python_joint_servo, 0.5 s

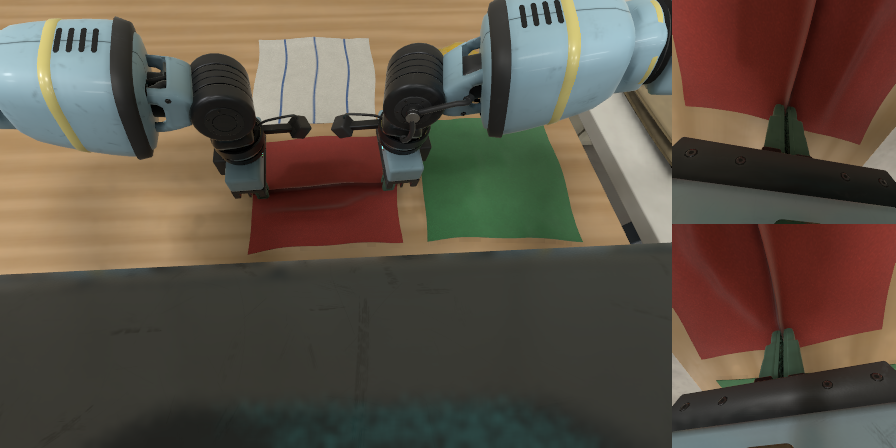R joints 118 28 -113 106 -95 69 -14, 455 -111 834, 1 -1 -100, 100 4 1, 2. L joints 115 30 -108 108 83 -72 -9, 449 114 834, 1 0 -100, -100 -4 -1, 2. Torso joints 418. Base. Head -3 66. Camera 166 -3 1302, 41 -2 -91, -5 -100 0
right.servo_j([2.062, 0.487, -1.965, 1.856, -1.651, 1.210, -0.237])
right.gripper.move(0.002)
left.servo_j([2.000, 0.527, -1.890, 1.885, 1.444, -1.263, -0.149])
left.gripper.move(0.002)
torso.move(0.418)
base.move(0.000, 0.000, 0.000)
head.move(-0.050, 1.149)

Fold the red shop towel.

right.servo_j([2.096, 0.502, -1.938, 1.880, -1.612, 1.245, -0.228])
right.gripper.move(0.000)
left.servo_j([2.036, 0.540, -1.859, 1.912, 1.491, -1.304, -0.150])
left.gripper.move(0.000)
